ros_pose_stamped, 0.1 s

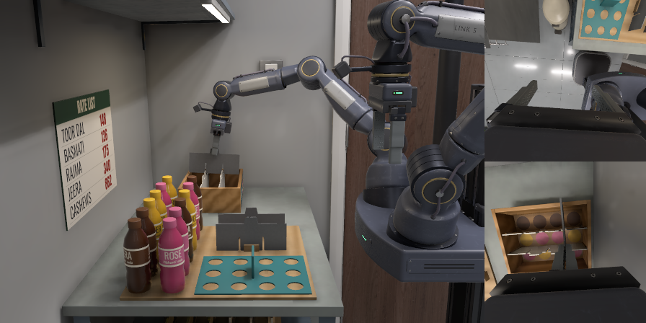R 620 -421 167, 19 1 -98, 1 -100 -1, 2. L 218 381 336, 0 0 -100, 0 -100 0, 110. Base. Camera 438 1218 510, 5 -97 -23, -100 -5 -2
right_pose: {position: {x: 0.6200, y: -0.4213, z: 0.1667}, orientation: {x: -0.995, y: -0.006, z: -0.095, w: 0.003}}
right_gripper: {position: 0.0023}
left_pose: {position: {x: 0.2180, y: 0.3812, z: 0.3356}, orientation: {x: -1.000, y: 0.000, z: 0.001, w: 0.000}}
left_gripper: {position: 0.1100}
base: {forward: 0.0000, left: 0.0000, turn_left: 0.000}

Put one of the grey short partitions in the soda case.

right_pose: {position: {x: 0.6188, y: -0.4215, z: 0.1638}, orientation: {x: -0.996, y: -0.007, z: -0.091, w: 0.001}}
right_gripper: {position: 0.0003}
left_pose: {position: {x: 0.2180, y: 0.3812, z: 0.3356}, orientation: {x: -1.000, y: 0.000, z: 0.000, w: 0.000}}
base: {forward: 0.0000, left: -0.0002, turn_left: 0.000}
